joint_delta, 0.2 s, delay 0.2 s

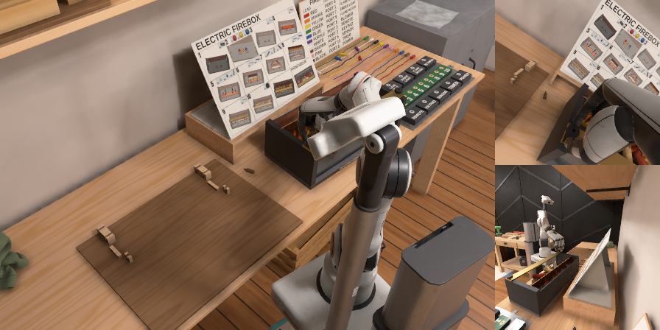R joints 39 -18 124 19 63 -80, 450 -158 199, 2 4 -100, 99 14 2, 14, tips 21 42 177, 22 92 178, 9 64 99, -14 58 89, -31 57 80. Torso joints 411. Base. Camera -437 662 1199, 61 -40 -68, -54 -84 0

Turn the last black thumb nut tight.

R499500500499500501493t480507500i520494500m500500500l500500500 B500500500
